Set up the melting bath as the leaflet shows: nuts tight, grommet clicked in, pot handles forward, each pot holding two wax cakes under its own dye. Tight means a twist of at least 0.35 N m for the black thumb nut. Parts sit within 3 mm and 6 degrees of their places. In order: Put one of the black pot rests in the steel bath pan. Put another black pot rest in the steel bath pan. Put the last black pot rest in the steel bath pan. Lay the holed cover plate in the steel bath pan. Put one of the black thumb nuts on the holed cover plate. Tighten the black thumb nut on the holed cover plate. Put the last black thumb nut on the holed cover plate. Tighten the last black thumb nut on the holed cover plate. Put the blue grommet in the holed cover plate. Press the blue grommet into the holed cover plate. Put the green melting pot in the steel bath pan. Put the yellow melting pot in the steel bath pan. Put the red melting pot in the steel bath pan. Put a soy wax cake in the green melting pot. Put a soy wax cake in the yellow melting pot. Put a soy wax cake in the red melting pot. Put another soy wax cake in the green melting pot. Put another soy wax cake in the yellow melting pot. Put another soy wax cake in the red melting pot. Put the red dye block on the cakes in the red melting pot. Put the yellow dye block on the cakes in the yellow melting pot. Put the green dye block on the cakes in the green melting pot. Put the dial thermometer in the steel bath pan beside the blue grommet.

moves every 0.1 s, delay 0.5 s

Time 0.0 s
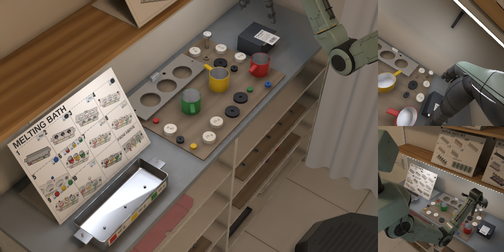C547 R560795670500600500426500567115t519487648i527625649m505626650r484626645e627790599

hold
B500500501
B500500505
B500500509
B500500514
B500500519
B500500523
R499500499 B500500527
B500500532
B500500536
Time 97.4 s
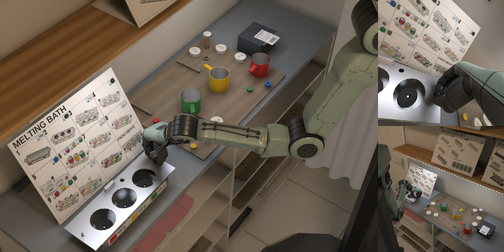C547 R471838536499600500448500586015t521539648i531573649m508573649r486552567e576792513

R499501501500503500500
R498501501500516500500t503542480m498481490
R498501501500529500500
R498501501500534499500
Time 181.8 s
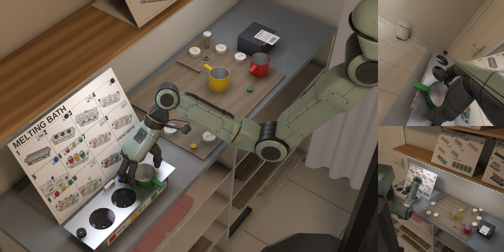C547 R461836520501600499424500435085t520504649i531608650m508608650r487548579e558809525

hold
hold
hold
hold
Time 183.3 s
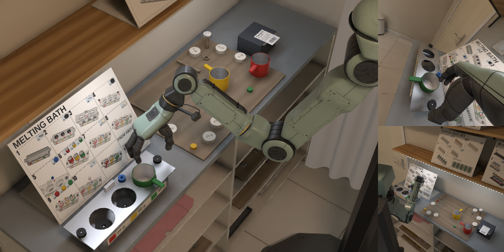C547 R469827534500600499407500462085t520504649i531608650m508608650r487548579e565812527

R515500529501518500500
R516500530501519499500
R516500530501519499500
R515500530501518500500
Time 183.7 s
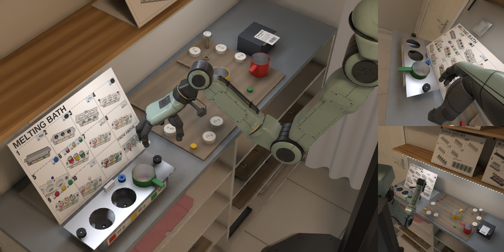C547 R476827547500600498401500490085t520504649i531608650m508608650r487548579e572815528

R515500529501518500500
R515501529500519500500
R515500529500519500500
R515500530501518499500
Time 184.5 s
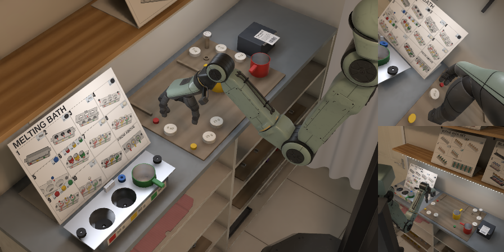C547 R490827573499600498411500546085t520504649i531608650m508608650r487548579e581818529

R515500530501519499500
R515500529501518499500
R515500529500518500500
R515500529500519499500
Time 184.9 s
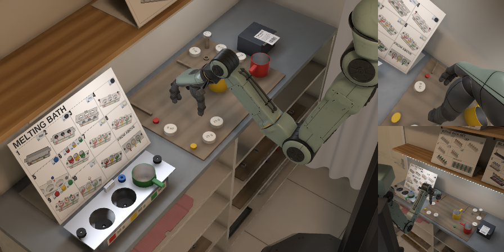C547 R497827586499600499427500568085t520504649i531608650m508608650r487548579e583818530

R515500530501519499500
R515500530501518499500
R516500530501518499500
R515500529501519500500
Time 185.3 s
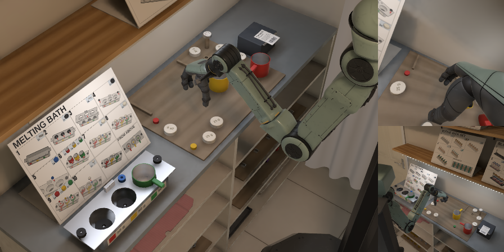C547 R505827599499600499449500586085t520504649i531608650m508608650r487548579e582817532

R515499529501519500500
R515500529500518499500
R515500530500518499500
R515500530501518499500
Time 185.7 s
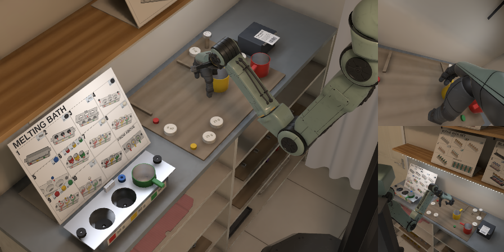C547 R512827612500600499476501597085t520504649i531608650m508608650r487548579e580816537

R515499528501518500500
R512499522501514500500
R508500516501510499500
R504500508
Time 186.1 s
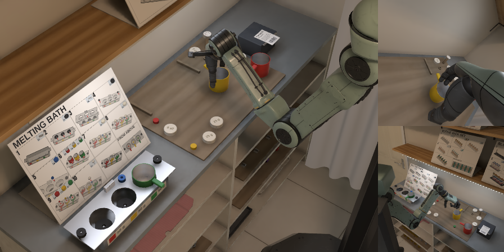C547 R519827625500600499504501600085t520504649i531608650m508608650r487548579e577813543

R501500502500501500500
hold
hold
hold
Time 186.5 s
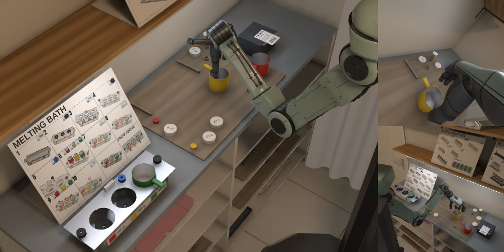C547 R525827636500600500528500596085t520504649i531608650m508608650r487548579e574810550

hold
hold
R500508499
R500517498
R500521499
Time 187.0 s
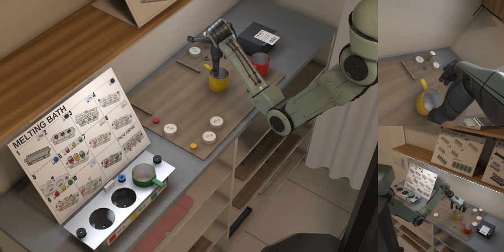C547 R526827638500600500530500595085t520504649i531608650m508608650r487548579e573809551

R500521499
R500518500
R500513500
R501507500
hold
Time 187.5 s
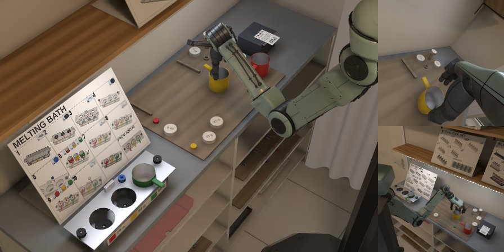C547 R526832637500600500530500595085t520504649i531608650m508608650r487548579e574810550

hold
hold
Rt500503500i500497500m500497500
Rt500507500i500493500m500493500
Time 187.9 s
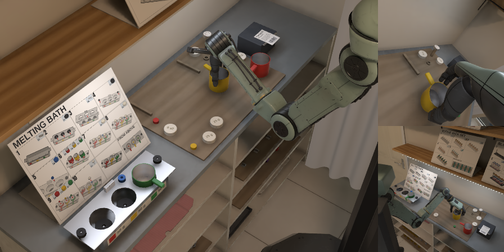C547 R526839637500600500530500595085t520504649i531608650m508608650r487548579e576811548

Rt500510500i500490500m500490500
Rt500511500i500489500m500489500
Rt500511500i500489500m500489500
Rt500504500i500499500m500499499
Rt501516499i499495499m500495498r500501497
Rt502527497i499490499m500491497r500500496
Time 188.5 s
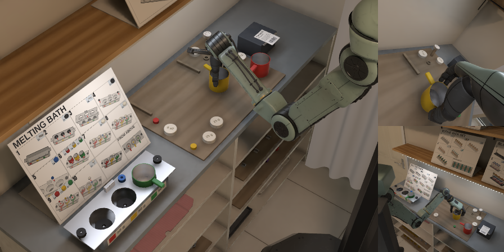C547 R526839637500600500530500595080t520507649i531605650m508605650r487548579e576811548

R500493499t502528496i499487498m500488497
R499479499t502529495i499484498m500485497r500500497
R498466495500497500500r500500497
R496459488500492500500r500500497
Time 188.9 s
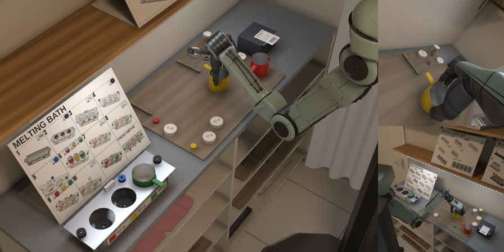C547 R526839637500600500530500595068t519511649i531598650m508598650r487548579e576811548

R493461480500488500500r500501497
R491469474500484500500r500501497
R490479470500482499500
R490486469499481499500r500501497
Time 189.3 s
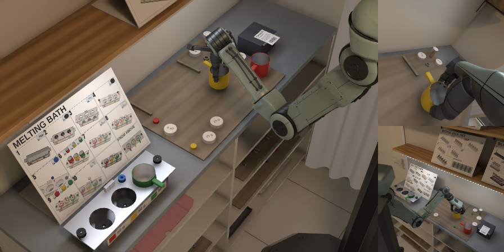C547 R526833637500600500530500595065t520514649i531598650m508598649r487549575e575811548

R490490469499480500500
R490493470499481500500
R490495470499481500500r500502498
R490498470499481500500
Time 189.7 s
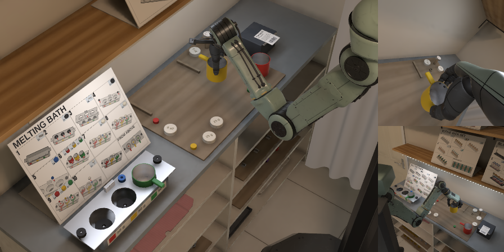C547 R522818628500600501510499599065t520514649i531598650m508598649r487550571e574810548

R490499469500481501500
R490500469500481501500
R490499470499481500500
R490500470499481500500
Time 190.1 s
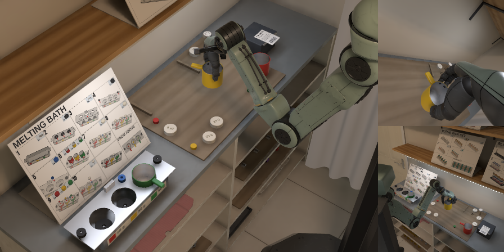C547 R517814614500600500481500598065t520514649i531598650m508598649r486550568e576813542

R490500470499481500500
R490500470499481500500
R490499470499481500500
R490499470499481501500
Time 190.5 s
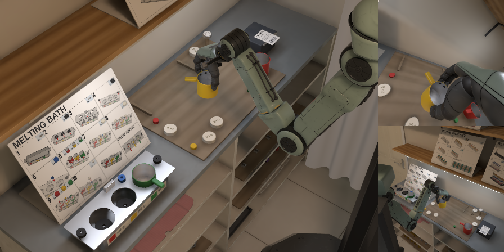C547 R513814601500600501453499589065t520514649i531598650m508598649r486552567e579816537

R490500470499481501500
R490500470499481500500
R490500470499481500500
R490500470499481500500
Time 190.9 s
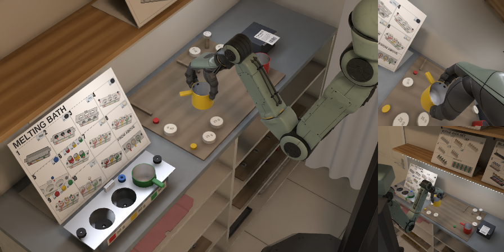C547 R508814588501600501430500571065t520514649i531598650m508598649r486552567e581817533

R490500470499481500500
R490499470499481500500
R490499470499481500500
R489500470499481501500
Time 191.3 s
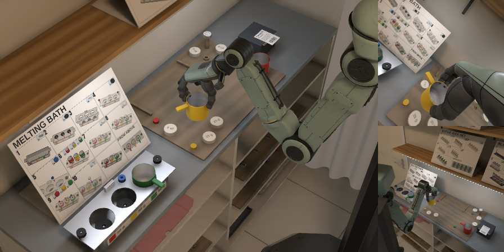C547 R503814574500600500412500548065t520514649i531598650m508598649r486552567e582818531

R489500470499481501500
R490499470500482500500
R490499470500482500500
R490500470499481500500
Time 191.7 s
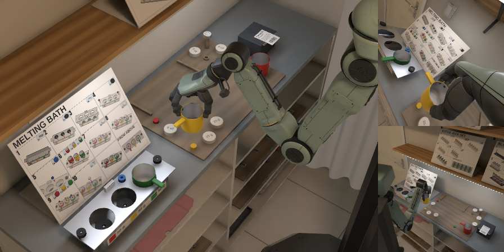C547 R499814561501600500402501521065t520514649i531598650m508598649r486552567e581818529

R490500470499481500500
R490499470499481500500
R490499470499481500500
R490499470499481500500
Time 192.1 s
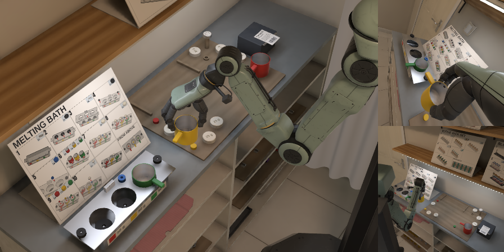C547 R494814548500600501400500492065t520514649i531598650m508598649r486552567e579817528

R489500471499481500500
R488500472499482500500
R486499472499482500500
R484499473499481500500
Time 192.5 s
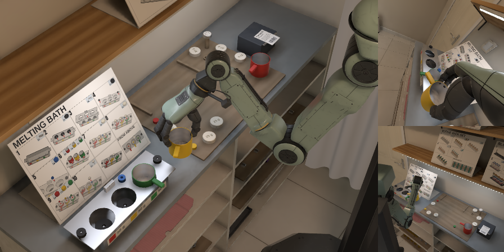C547 R489814534500600501407501463065t520514649i531598650m508598649r486552567e574816527

R482499475500481501500
R479499476500482501500
R475499478499481500500
R471499480499481500500
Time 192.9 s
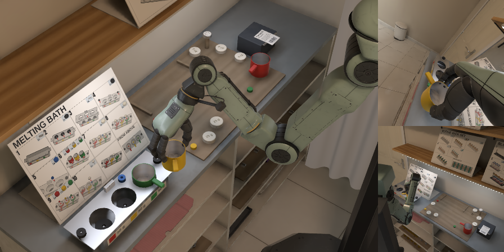C547 R484814522501600500421501438065t520514649i531598650m508598649r486552567e567813526

R468500484499482500500
R465500487500483501500
R465501490500485501500
R468506491500487501500
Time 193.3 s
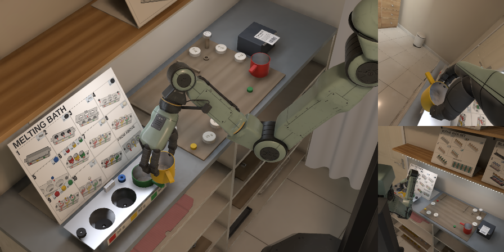C547 R475814511500600501442501418065t520514649i531598650m508598649r486552567e557808524

R471510493500488501500
R474513494500489501500
R482518496500493501500
R491520498500496501500
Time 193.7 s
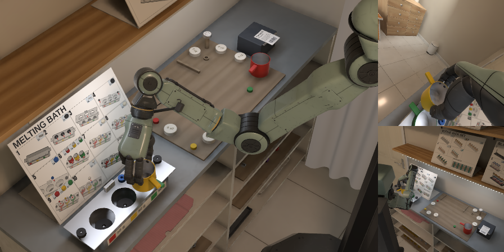C547 R460814504501600501467501406065t520514649i531598650m508598649r486552567e542798524

R497512500
hold
hold
hold
